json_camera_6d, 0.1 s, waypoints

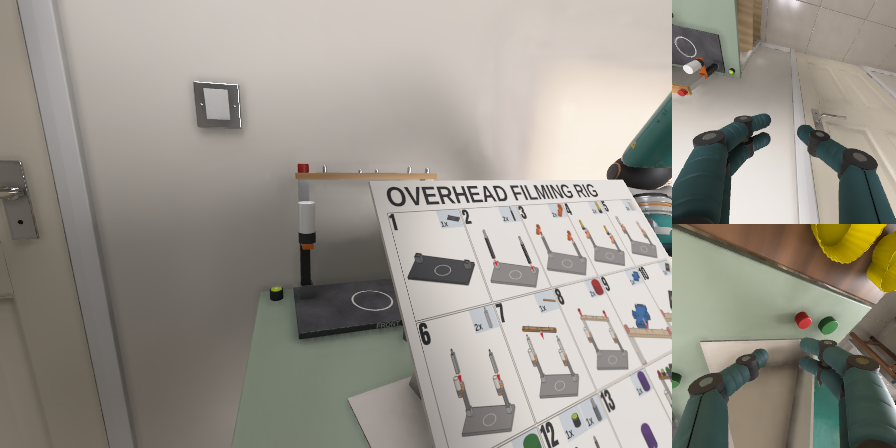R 480 130 363, -20 94 -28, 59 -11 -80, 34, tips 0 -26 146, 12 25 146, -12 25 147. L -336 -304 184, -15 82 56, -93 7 -35, 28, tips 0 23 145, 12 -22 147, -12 -22 147. Base. Head -46 11. Camera 268, 0 -98 -18
{"right": {"position": [0.480, 0.130, 0.363], "rotation": [0.777, 0.330, 0.536, 0.595, -0.108, -0.797], "gripper": 0.034, "thumb": [0.000, -0.026, 0.146], "index": [0.012, 0.025, 0.146], "middle": [-0.012, 0.025, 0.147]}, "left": {"position": [-0.336, -0.304, 0.184], "rotation": [0.323, 0.571, -0.755, -0.935, 0.068, -0.349], "gripper": 0.028, "thumb": [0.000, 0.023, 0.145], "index": [0.012, -0.022, 0.147], "middle": [-0.012, -0.022, 0.147]}, "base": [0.000, 0.000, 0.000], "head": [-0.800, 0.184]}

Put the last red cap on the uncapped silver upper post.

{"right": {"position": [0.496, 0.153, 0.339], "rotation": [0.843, 0.128, 0.522, 0.524, 0.023, -0.852], "gripper": 0.034, "thumb": [0.000, -0.027, 0.146], "index": [0.012, 0.025, 0.146], "middle": [-0.012, 0.025, 0.146]}, "left": {"position": [-0.336, -0.304, 0.184], "rotation": [0.321, 0.571, -0.756, -0.934, 0.062, -0.351], "gripper": 0.028, "thumb": [0.000, 0.023, 0.145], "index": [0.012, -0.022, 0.147], "middle": [-0.012, -0.022, 0.147]}, "base": [0.001, 0.001, -0.001], "head": [-0.798, 0.185]}
